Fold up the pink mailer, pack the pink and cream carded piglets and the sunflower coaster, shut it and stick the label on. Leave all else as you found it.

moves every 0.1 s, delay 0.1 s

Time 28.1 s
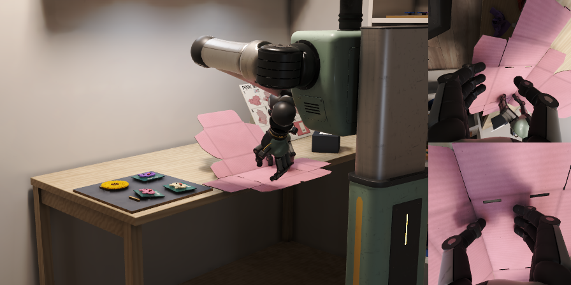C512 R561633789500600499565499424051t500465645i523532647m500534647r477535647e626526789 L552623728483586548427456553051t500535645i523467646m500467646r477467646e508522717

Rr500492500 L531521506497505513500e587494527
L531530514498504509500e566508515
Ri500507501m500490500 L529539521e532532507
R500518499m500490500r500492500 L513527522e500528502
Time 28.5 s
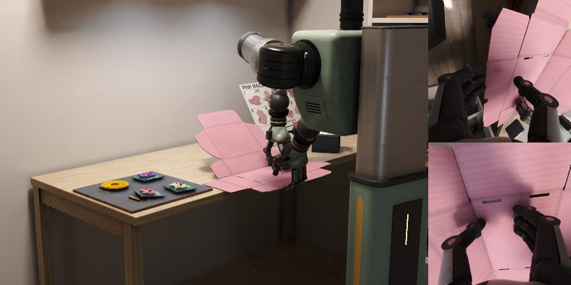C512 R561633789499600499565500424051t500465645i523532646m500534647r477534647e626526789 L565636734473585546437448558051t500535645i523467646m500467646r477467646e535526725

Rr500492500 L494508519
L488492514500501500500
Ri500507501r500491500 L492484508499501499500
Rm500489500 L494477506495501496500
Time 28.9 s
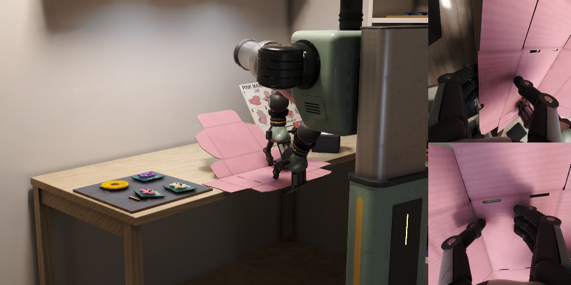C512 R561633789500600499565499424051t500465645i523533646m500534647r477534647e626526789 L563636740473585546437449558051t500535645i523467646m500467646r477467646e531527725

L493473508491501491500
L491476511488502488500
Rr500490500 L490481512487503487500m500501500r500504500
L490487513486503486500r500505500
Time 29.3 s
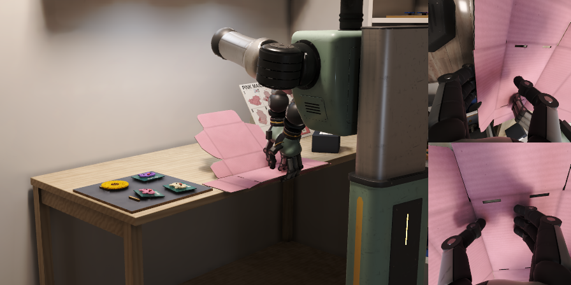C512 R561633789500600499565499424051t500465645i523534646m500534647r477534647e626526789 L559626743487594532433468567052t500535645i523467647m500465647r477463647e507517716

L490492514485503486500m500503500r500506499
Rt500503500 L491498515485503486500r500507499
Rt500503499 L492504516485502487500r500507499
Ri500505502m500489500 L492513516485501488500i500502500m500504499r500507499
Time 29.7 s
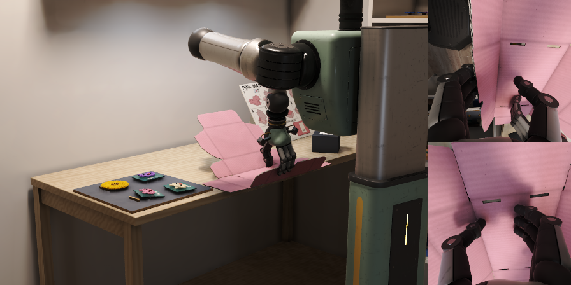C512 R561633789500600499565499424050t500465645i523534646m500533647r477533647e626526789 L556625748506599510432497573053t500535645i523466647m500465647r477464647e494519709

L491519514486501489500r500508499
L493517509491501493500m500505499
Rt500501500 L496512505i500502500r500507499
L498510502499500499500i500502500e503502502
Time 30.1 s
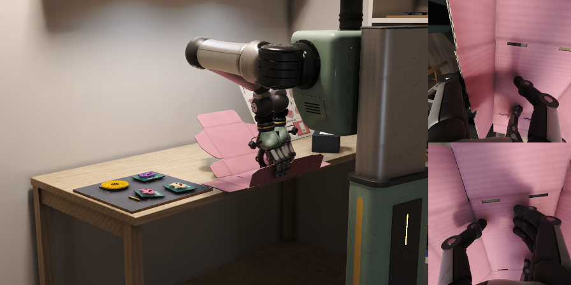C512 R561633788501600498565498424048t500467644i523533647m500532647r477532647e625526789 L554631751517599497434514574050t500535645i523467647m500468646r477468646e494525709

Rt500499500 L498509502498500499500e501504502
L497506503496500496500e499506500
Rm500491499 L496506503493500493500
Rm500492500r500494500 L496505503490501492500r500503500
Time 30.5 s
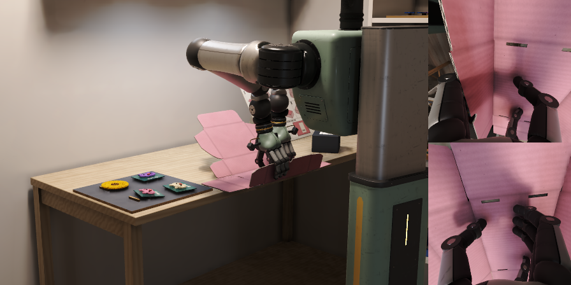C512 R561633788501600499565499424047t500467644i523533647m500531647r477531647e625526789 L554632751520598493435519574048t500534644i523467647m500468646r477469646e494526709

Rt500499501 L496504502489501491500t500502502i500502500m500501501
Rm500494500 L498505501492501493500m500501500
Rt500498501r500494500 L499506500495500495500t500504503r500504499
Rm500495500r500494500 L500506499497500497500
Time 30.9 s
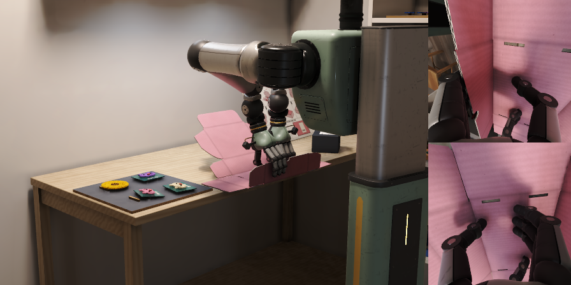C512 R561633788500600499565499424046t500467645i523533647m500531647r477532646e625526789 L553631752528594483438531572047t500531644i523467647m500467647r477467647e495527710

Rt500497501 Lt500506503
R501515501i500506501m500496500r500495500
R507498505 Lt500507502
R516478511t500496501m500497500e522481502 Lt500508502
R531470519t500498500i500501500m500502500r500501500 Lt500509502
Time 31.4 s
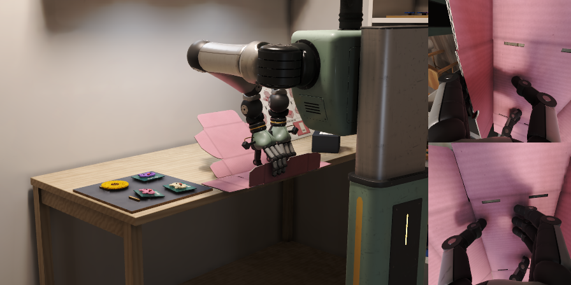C512 R562632789500600500565500424045t500466645i523536647m500529647r477530647e627525790 L553631753529594483438532572047t500531644i523467647m500466647r477467647e495527710

R543476525500500501500t500500499i500496499m500505500r500504500 Lt500511502i500503499
R543486530494504504500i500495499r500505500 Lt500512502
R534492533487508507500t500501500 Lt500512502i500503499m500504499
R520497530481512510500m500502500 Lt500512502i500503499
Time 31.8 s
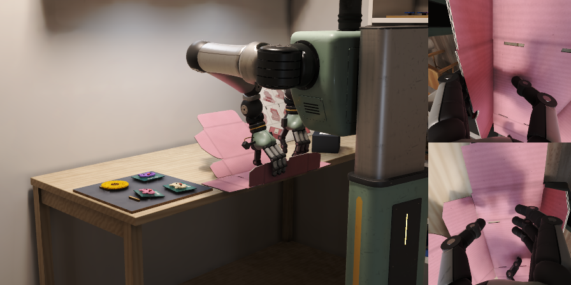C512 R578622800497600497563500422049t500465645i523535647m500531647r477531647e646519790 L553631752529594483438532572047t500532644i523467647m500466647r477467647e494527710

R506500524478514512500 Lt500512502r500505498
R498502520477515512500 Lt500513502
R495503517477514512500
R494504516477514513500 Lt500514503
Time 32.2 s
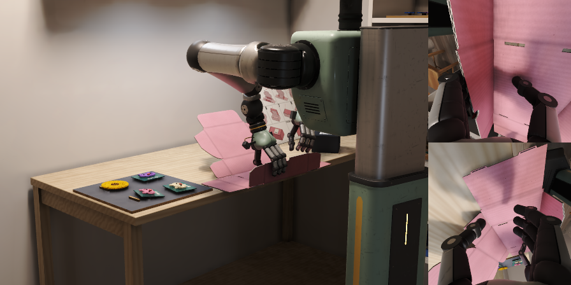C512 R582622811478593469548483414050t500465645i523534647m500533647r477533647e653525790 L553631752529594483438532572047t500532644i523467646m500467647r477467646e494527709

R493504516476515513500 Lr500504499
R493505515476515513500 Lt500515502
R492506514477515513500e466534497 Lt500515502
R490510511478515512500e469541494 Li500502500
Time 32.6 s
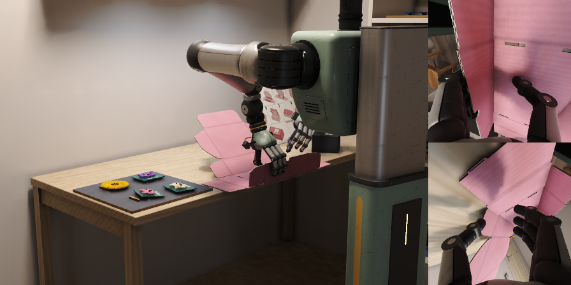C512 R578623819450567445533456416050t500465645i523533647m500533647r477533647e639540790 L553631752528594483438532572048t500532645i523467646m500467647r477467646e494527710

R488513506481513511500e471547489 Lt500516502
R486507491488508507500e488528493 Lr500504500
R485495477
R490483471499501500500
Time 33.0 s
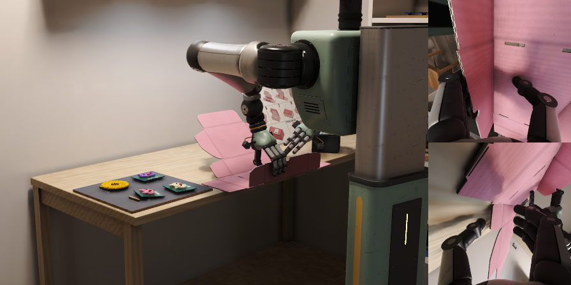C512 R572626818435547440527441424050t500465645i523533647m500533647r477533647e635550788 L553631752529594483438532572048t500532644i523467647m500467647r477467646e494527710

R498478470499500500500e547494502 Li500502500
R498478469e553501498 Lt500516502m500502500
R493480468500499500500
R483486470t500501499
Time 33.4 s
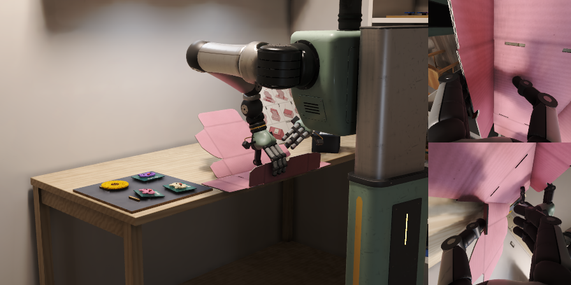C512 R571619808434546441527441424051t500464645i523533647m500533647r477533647e652549788 L553631752529594483438532572048t500533645i523467647m500467647r477467647e494527710

R478492473t500502499 Lt500516502
R483496482 Li500501499m500502499r500503499
hold
hold
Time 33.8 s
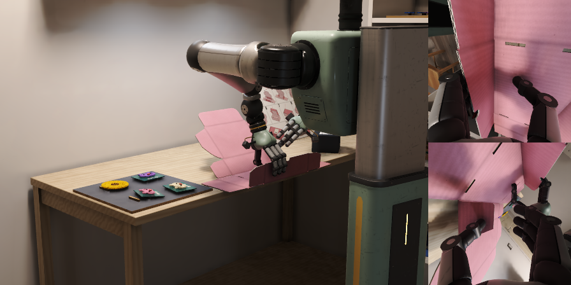C512 R564614797435547440527441424050t500465645i523533647m500533647r477533647e660553786 L553631752529594483438532572048t500533645i523467647m500467647r477467647e494527709

hold
Li500501500
hold
R499500498
R498501498t500501501 Lm500502500
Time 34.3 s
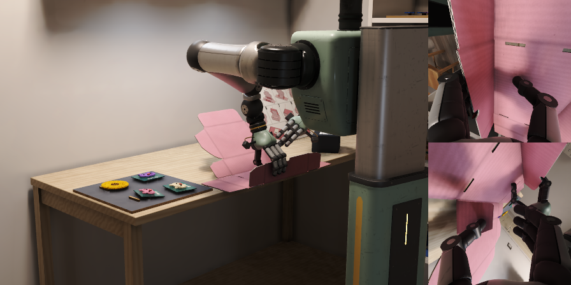C512 R564614797435546440527441424050t500466644i523533647m500533647r477533647e660553786 L553631752529594483438532572048t500533645i523467646m500467646r477467647e494527710

Lr500503499
Rt500500501
Lt500516501
hold
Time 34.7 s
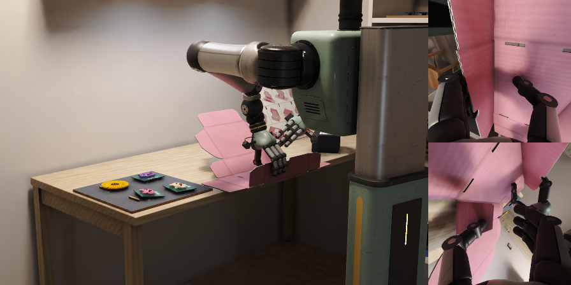C512 R564615797435546440527441424049t500466645i523533647m500533647r477533647e660554786 L553631752529594483438532572048t500533645i523467646m500467647r477467646e494527710

R506501507
R520504523
R532503532499502498500t500499500
R537499528498505494500e498481505 Lt500515502
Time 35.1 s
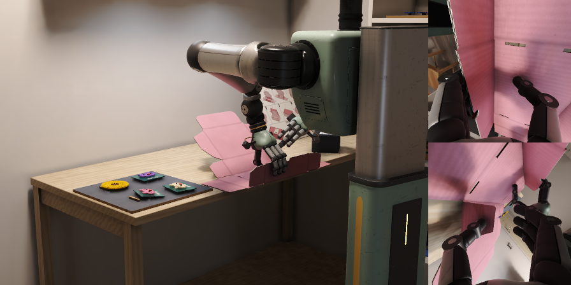C512 R569616803434546440527440424049t500466645i523533647m500533647r477533647e657550788 L553631752529594483438532572049t500533644i523467646m500467647r477467646e495527710

R537497513495508488500e517484500
R534498494492511483500e537491493
R530500481491513481500e547496487 Lr500503500
R529499478491514480500e544498485
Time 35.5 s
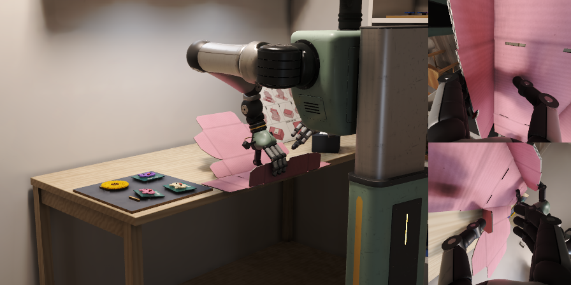C512 R583615808436553444508432427050t500465645i523533647m500533647r477533647e666546787 L553631752529594482438532572049t500533644i523467646m500467647r477467646e494527710

R529499477490515479500
R528501473490515479500 Li500502501m500501500
R525504467491515481500 Lt500515503
R522507458491515483500
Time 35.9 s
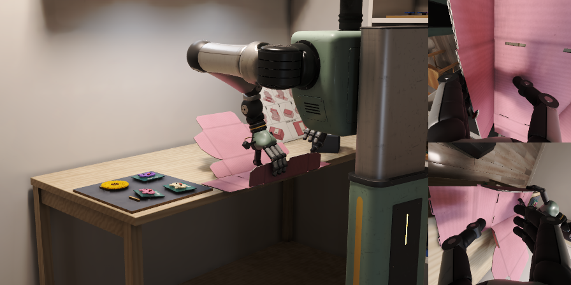C512 R597616796443566450467426441050t500465645i523533647m500533647r477533647e689544777 L553631752529594482438532572049t500533644i523467647m500467647r477467647e494527709

R509507460493512487500 Li500502500
R485503473496506493500
R466500491 Lr500502499
R459500505 Lt500514502i500501499
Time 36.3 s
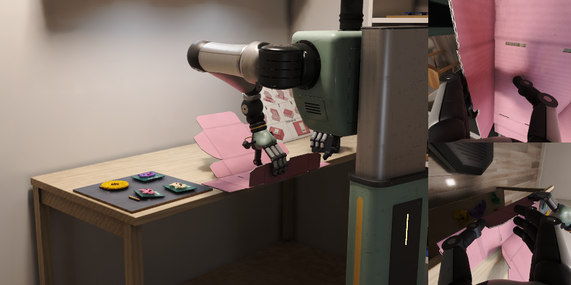C512 R597618782447570452448429453050t500465645i523533647m500533647r477533647e692545775 L553631752529594483438532572049t500534645i523467647m500467647r477467647e494527709

R460499509
R460498502 Lm500502499
R463499490t500501499 Lm500502499
R468499478 Lt500515501
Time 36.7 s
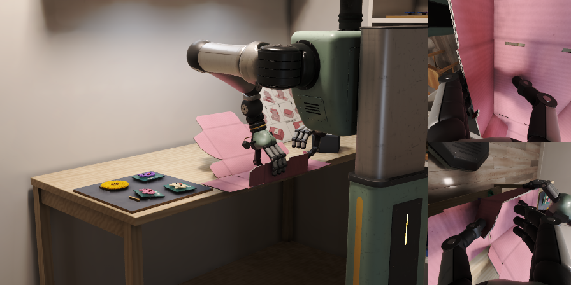C512 R580618784448570452448429453051t500465645i523533647m500533647r477533647e680549781 L553631752529594483438532572048t500533645i523467647m500467647r477467646e494527710

R476500469
R487500462
R496500467
R500500482t500501500 Lm500502500
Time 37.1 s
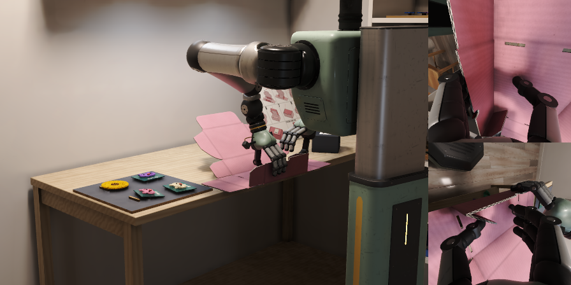C512 R572618770448570452448429453050t500465645i523533647m500533647r477533647e680552780 L553631752529594483438532572049t500533644i523467647m500467646r477467646e494527710

hold
hold
hold
Lr500503500
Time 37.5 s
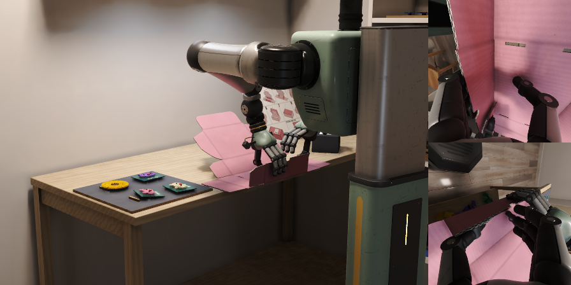C512 R572618768447570452448429453050t500465644i523533647m500533647r477533647e681552779 L553631752529594483438532572049t500533644i523467647m500467646r477467646e495527710

R500500500t500501501
hold
Lm500503500
Lt500514502
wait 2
R506499524
R514499548t500499500 Li500502499
R529499550501500499500
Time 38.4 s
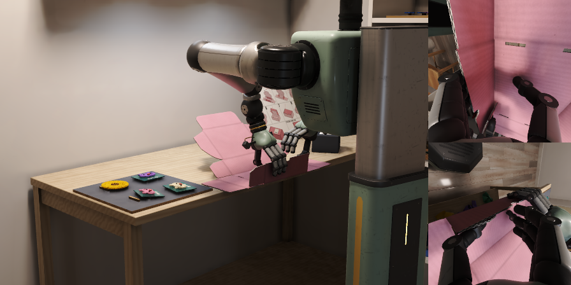C512 R574618772447570452448429453049t500466645i523533647m500533647r477533647e680552780 L553631752529594483438532572049t500533644i523467647m500467647r477467647e495527710

R544500539502500498500
R552502533505500495500 Li500502500
R552504532507500492500
R550508534507500491500e506488499
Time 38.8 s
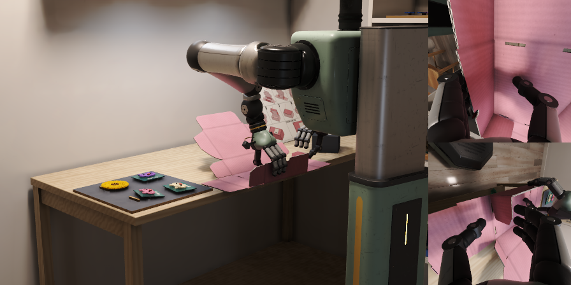C512 R591619791450574455446432450050t500466645i523533647m500533647r477533647e684547779 L553631752529594483438532572049t500533644i523467646m500467647r477467647e494527710

R546515534506500493500e501492502 Lt500514503r500503499
R534531526e495502503
R518543514501500498500
R499531500 Lt500514502
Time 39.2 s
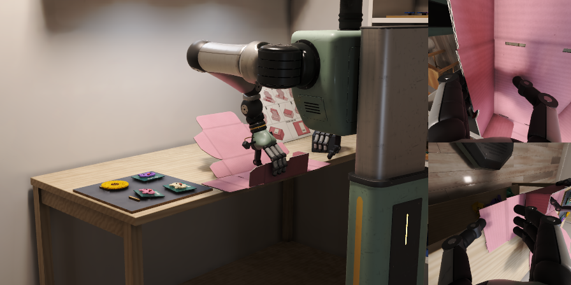C512 R610626805456581461440441445050t500465645i523533647m500533647r477533647e686544778 L553631752529594483438532572048t500533645i523467646m500467647r477467647e494527710

R486511488
R483496484 Lt500514502
R486492486
R492494493
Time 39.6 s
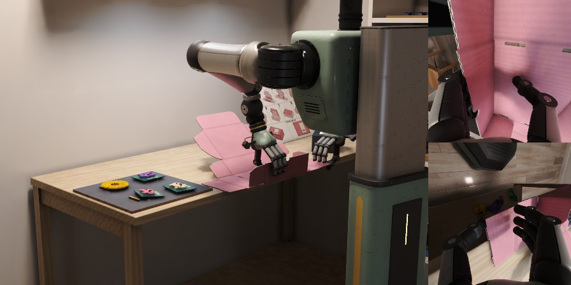C512 R607634802457581461440442445050t500465645i523533647m500533647r477533647e684547779 L553631752529594483438532572048t500533645i523467646m500467647r477467646e494527709

R496498497
Rt500501499
hold
hold
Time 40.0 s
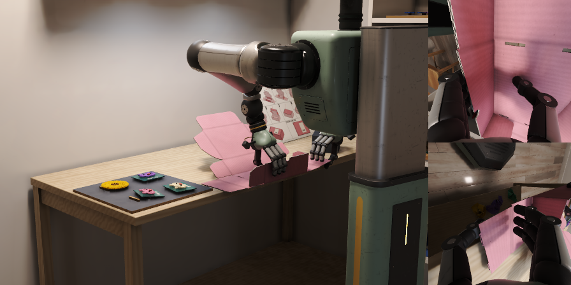C512 R605632800457581461440442445051t500465645i523533647m500533647r477533647e685547778 L553631752529594483438532572048t500533645i523467646m500467647r477467646e494527710

Rt500501500
R498490498502498500500t500497500i500503500m500504500r500504500 Lt500514501
R495473495505494500500t500492500i500507500m500507500r500508500 Li500502500
R492465492508490500500t500487500i500510500m500510500r500511500
R491467490510487501500t500483499i500512500m500512500r500512500 Lr500503500
